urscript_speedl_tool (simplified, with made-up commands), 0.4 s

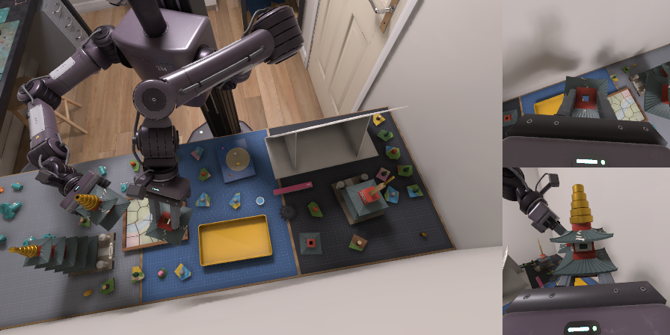R -399 577 134, 87 0 -49, -49 0 -87, 35. L -248 559 104, -17 78 -60, -96 1 29, 39. Base. Camera 897, -7 92 38, 100 8 0

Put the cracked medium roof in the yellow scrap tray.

right: speedl(in_tool([-0.001, -0.001, 0.008, 0.00, 0.00, 0.00]), a=5)
right: rq_move(255)
left: speedl(in_tool([0.000, -0.008, 0.003, -0.01, 0.00, 0.00]), a=5)
left: rq_move(255)
set_base([0.000, 0.005, 0.007])
